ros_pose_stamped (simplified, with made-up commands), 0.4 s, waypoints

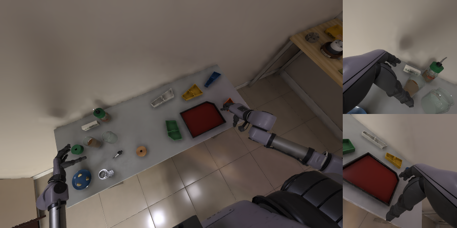R 315 -443 154, 0 0 -100, 100 0 0, 96, tips 15 -12 123, 26 105 124, 5 106 125, -16 106 122, -40 102 103. L 499 414 131, 46 -66 -60, -82 -57 0, 96, tips 15 12 123, 26 -105 124, 5 -106 125, -16 -106 122, -40 -102 103. Base. Camera 210 -24 902, 33 -15 -93, -43 -90 0
right_pose: {position: {x: 0.3155, y: -0.4427, z: 0.1544}, orientation: {x: -0.707, y: -0.707, z: 0.000, w: 0.000}}
right_gripper: {position: 0.0960}
right_thumb: {thumb_x: 0.0150, thumb_y: -0.0120, thumb_z: 0.1231}
right_index: {index_x: 0.0259, index_y: 0.1054, index_z: 0.1244}
right_middle: {middle_x: 0.0050, middle_y: 0.1063, middle_z: 0.1253}
right_ring: {ring_x: -0.0161, ring_y: 0.1062, ring_z: 0.1217}
right_little: {little_x: -0.0397, little_y: 0.1020, little_z: 0.1032}
left_pose: {position: {x: 0.4993, y: 0.4143, z: 0.1312}, orientation: {x: 0.793, y: -0.413, z: 0.396, w: 0.207}}
left_gripper: {position: 0.0960}
left_thumb: {thumb_x: 0.0150, thumb_y: 0.0120, thumb_z: 0.1231}
left_index: {index_x: 0.0259, index_y: -0.1054, index_z: 0.1244}
left_middle: {middle_x: 0.0050, middle_y: -0.1062, middle_z: 0.1253}
left_ring: {ring_x: -0.0161, ring_y: -0.1063, ring_z: 0.1217}
left_little: {little_x: -0.0397, little_y: -0.1020, little_z: 0.1032}
base: {forward: 0.0000, left: 0.0000, turn_left: 0.000}

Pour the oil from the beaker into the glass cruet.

right_pose: {position: {x: 0.3155, y: -0.4427, z: 0.1474}, orientation: {x: -0.707, y: -0.707, z: 0.000, w: 0.000}}
left_pose: {position: {x: 0.4993, y: 0.4143, z: 0.1242}, orientation: {x: 0.793, y: -0.413, z: 0.396, w: 0.207}}
base: {forward: 0.0001, left: 0.0002, turn_left: 0.000}
